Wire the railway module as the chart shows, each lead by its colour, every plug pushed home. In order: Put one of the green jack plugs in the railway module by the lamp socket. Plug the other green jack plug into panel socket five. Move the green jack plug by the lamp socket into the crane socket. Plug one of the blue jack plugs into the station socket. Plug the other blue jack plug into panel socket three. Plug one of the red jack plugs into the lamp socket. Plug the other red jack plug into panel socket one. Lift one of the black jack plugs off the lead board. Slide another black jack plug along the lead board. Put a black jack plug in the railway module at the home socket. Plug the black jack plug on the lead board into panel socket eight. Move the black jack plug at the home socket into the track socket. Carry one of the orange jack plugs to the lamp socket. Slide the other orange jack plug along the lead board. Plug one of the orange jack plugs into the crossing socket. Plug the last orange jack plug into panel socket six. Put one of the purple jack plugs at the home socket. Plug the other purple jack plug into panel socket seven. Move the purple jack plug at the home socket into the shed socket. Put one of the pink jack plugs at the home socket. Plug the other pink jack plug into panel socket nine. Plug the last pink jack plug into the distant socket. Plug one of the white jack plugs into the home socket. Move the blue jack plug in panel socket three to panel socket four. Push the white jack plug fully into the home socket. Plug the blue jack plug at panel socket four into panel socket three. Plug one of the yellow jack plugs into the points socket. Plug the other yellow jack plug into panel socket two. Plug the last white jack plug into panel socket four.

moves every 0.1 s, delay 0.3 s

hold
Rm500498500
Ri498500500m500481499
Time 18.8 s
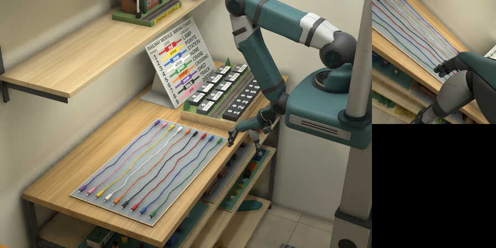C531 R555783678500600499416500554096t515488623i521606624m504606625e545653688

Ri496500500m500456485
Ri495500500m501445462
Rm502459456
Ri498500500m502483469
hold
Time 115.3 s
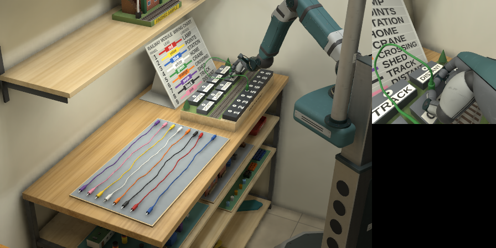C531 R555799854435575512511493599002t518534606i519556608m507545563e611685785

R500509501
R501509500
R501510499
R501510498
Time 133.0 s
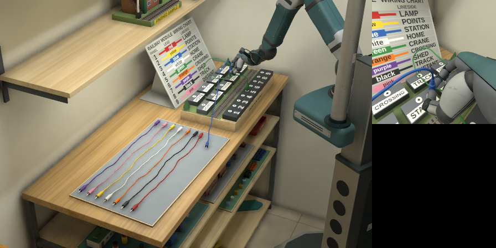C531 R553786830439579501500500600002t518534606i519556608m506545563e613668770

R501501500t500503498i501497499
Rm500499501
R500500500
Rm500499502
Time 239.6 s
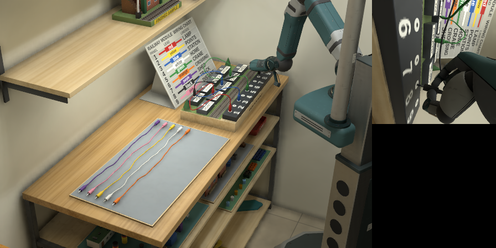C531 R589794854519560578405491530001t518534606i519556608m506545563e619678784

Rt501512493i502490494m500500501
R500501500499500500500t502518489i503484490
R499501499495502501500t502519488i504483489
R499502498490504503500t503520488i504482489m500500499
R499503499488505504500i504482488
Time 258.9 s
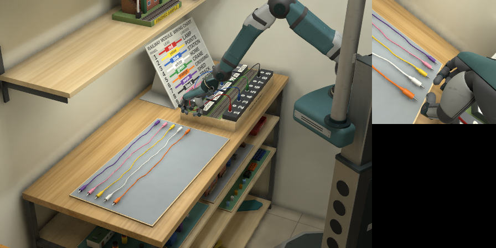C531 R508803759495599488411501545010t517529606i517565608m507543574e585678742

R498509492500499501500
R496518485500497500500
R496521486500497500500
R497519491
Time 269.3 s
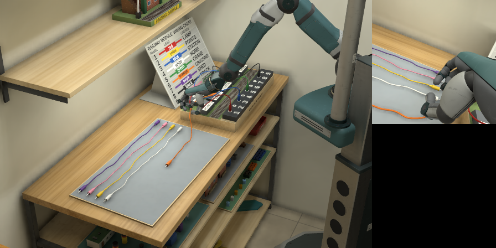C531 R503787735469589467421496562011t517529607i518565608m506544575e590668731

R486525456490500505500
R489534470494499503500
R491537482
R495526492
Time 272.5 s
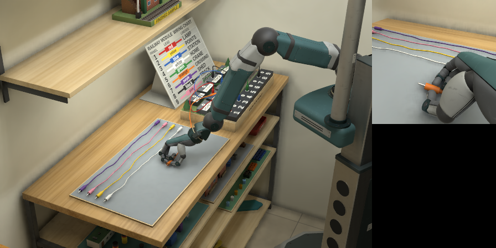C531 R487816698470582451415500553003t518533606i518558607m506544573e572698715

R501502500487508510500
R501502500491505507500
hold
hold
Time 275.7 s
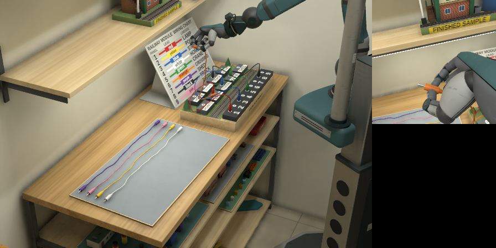C531 R512710739436564457445500583001t518534606i519556608m506545562e643642724

R504467515500503500500m500499502
R503468512501502500500
R504468510501502500500t501503499
R504468510500502500500
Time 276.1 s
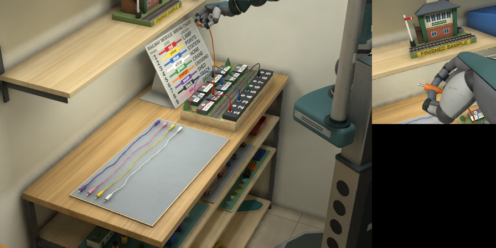C531 R515692748434564462451501587002t518534606i518557608m506545563e650642723

R502469508500502500500
R500474501500500500500
R498481493500499500500
R497490487500497500500
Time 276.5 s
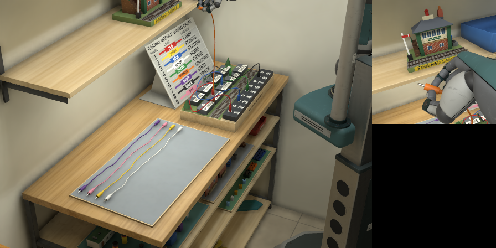C531 R517680752433564464453500588002t518534607i519557608m506544564e652642722

R495497483500496500500
R494501482500496500500
R495502481500496501500
R495502481500496501500
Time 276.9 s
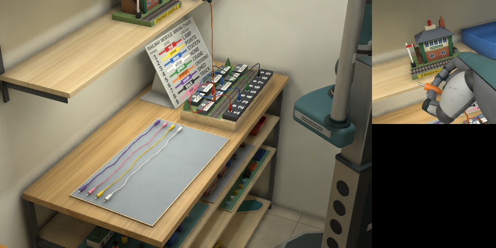C531 R516674749434565462450500587002t518534607i519557608m506544564e652642722

R495501481500496500500
R495502481500496500500
R495502481500496500500
R495502480500496500500
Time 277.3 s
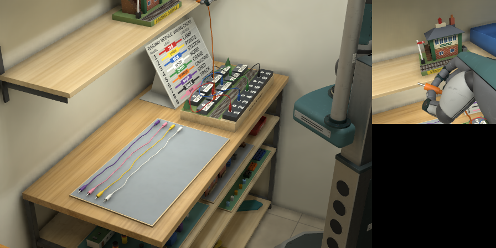C531 R514674741435564458446500584002t518534607i519557608m506544564e651642722

R495502481500496500500
R496506483500496500500
R496510485500497500500
R498515489499498500500
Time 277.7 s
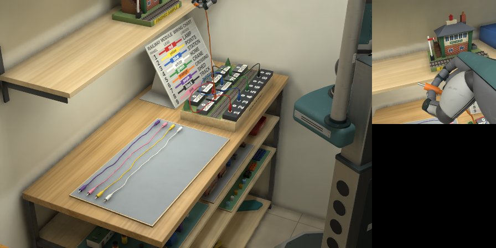C531 R512675733438564455441500581002t518534607i519557608m506544564e650642722

R499520494
R499521497500499500500
R499521499
R500521499
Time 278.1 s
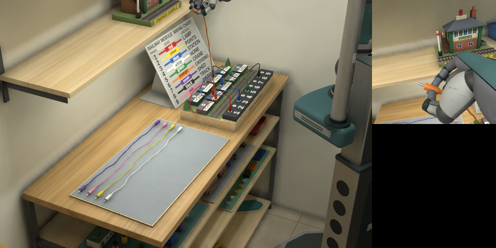C531 R510680728440564452438500578002t518534607i519557608m506544564e649642722

R500520499
R500513500
hold
hold
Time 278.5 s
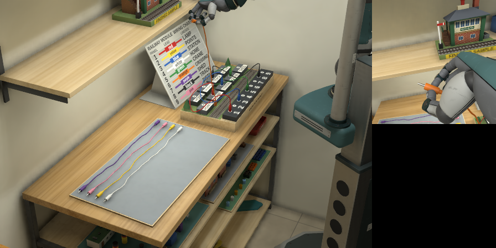C531 R510689727440564452437500578002t518534607i519557608m506544564e647642723

hold
hold
hold
hold
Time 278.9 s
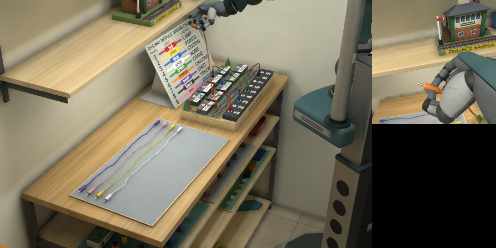C531 R510691727440564452437500578002t518534607i519557608m506544564e647642723

hold
hold
hold
hold
R505493515500503500500
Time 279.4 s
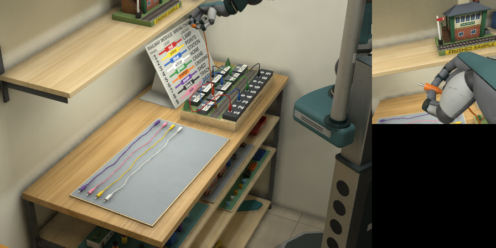C531 R510691727440564452437500578002t518534607i519557608m506544564e647642723

R510486529500506500500
R513482537500508500500
R512483538500508500500t500504498
R511484538500508500500
R512485538500508500500
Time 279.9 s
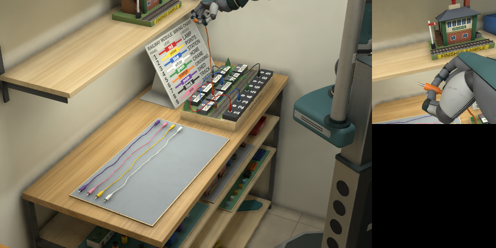C531 R514686739436564457444500583002t518534607i519557608m506544564e650642722

R512487536500508500500t501505498i501495498m500501499
R511489532500507500500t501506497
R510491530501506500500t501507497i501494497
R510493529501506500500t501506497i501495497
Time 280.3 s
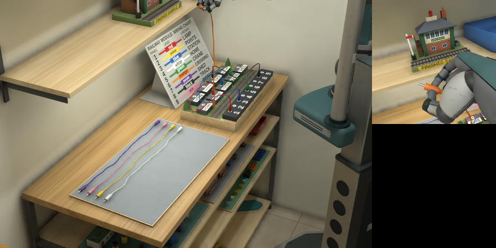C531 R518681752432564464453500588002t518534606i519557608m506544564e653642722

R510493529500506500500t500503499i500497499
R510492529500507500500
R510489527500506499500m500499501
R509485524500505499500
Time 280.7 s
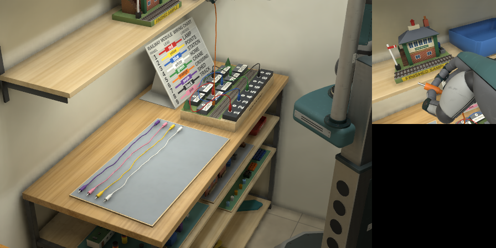C531 R521677763429564470461500592002t519534606i519556608m506545563e654642721

R506479516500504500500m500499502
R503474508
R501471503
R500470501
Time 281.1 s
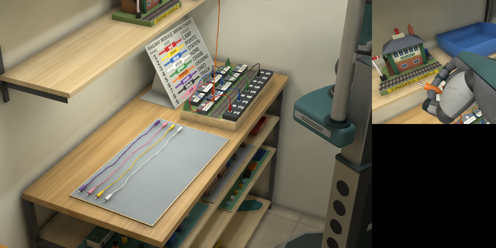C531 R525671772428564475468500595001t518534606i518557608m506544564e654642721

R500470500
R500470499
R500470499
R500472499
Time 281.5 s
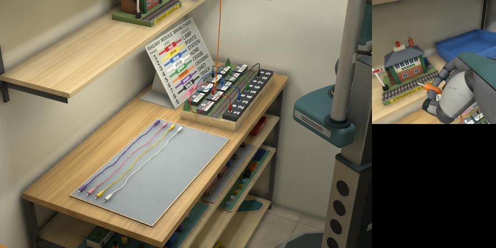C531 R525659773428564475468500595001t518534606i518557608m506544565e653642721

R500482500
hold
hold
hold
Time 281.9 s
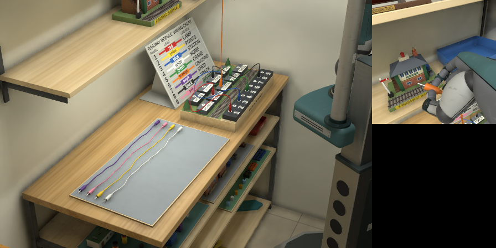C531 R525648773428564475468500595001t518534606i518557608m506544565e651642722

hold
hold
hold
hold
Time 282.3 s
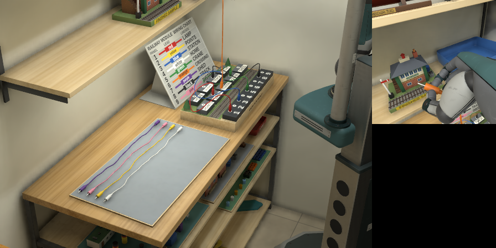C531 R525648773427564475468500595001t518534606i518557608m506544565e651642722

hold
hold
hold
hold
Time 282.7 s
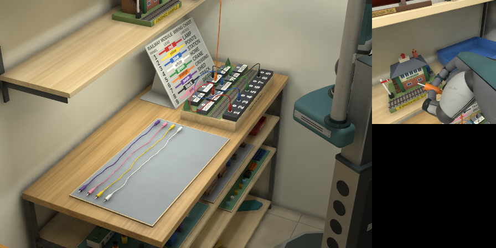C531 R525648773427564475468500595001t518534606i518557608m506544565e651642722

hold
hold
hold
hold
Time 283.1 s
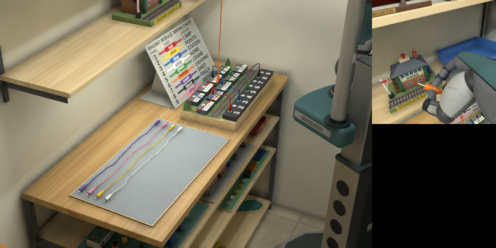C531 R525648773427564475468500595001t518534606i518557608m506544565e651642722

hold
R499500498500499500500
R495500489500497500500
R491500479500495500500
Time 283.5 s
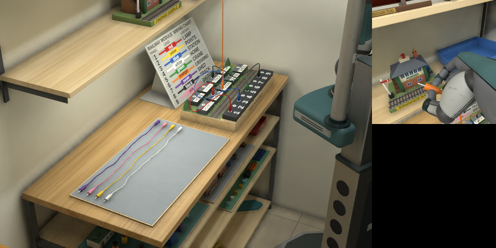C531 R525648773427564475468500595001t518534606i518557608m506544565e651642722

R489501474500494500500
R489501473500494500500
R489501473500494500500
R489500472500494500500
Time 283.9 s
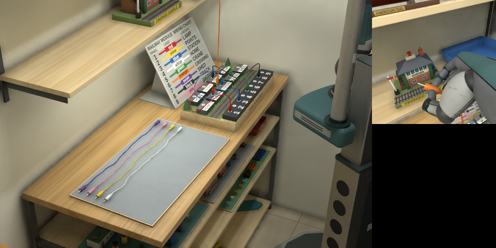C531 R522648766429564471463500593001t518534606i518557608m506544565e651642722

R489500472500494500500
R489500472500494500500
R489500472500494500500
R489501472500494500500
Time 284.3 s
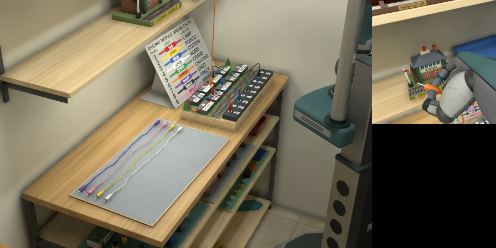C531 R517649755432564465455500589001t518534606i518557608m506544565e650642723

R489501472500494500500
R489502472500494500500
R489506474500494500500
R490512476500495500500t501503499i501496497
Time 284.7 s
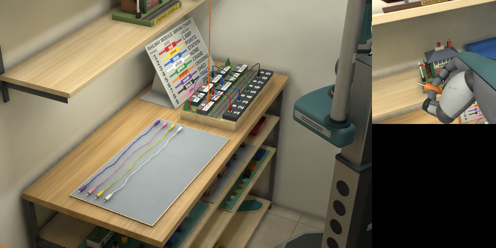C531 R513649744435565460447500585001t518534606i518557608m506544565e647642723

R493522483
R496531490499498501500
R499534495
R500535497500499500500
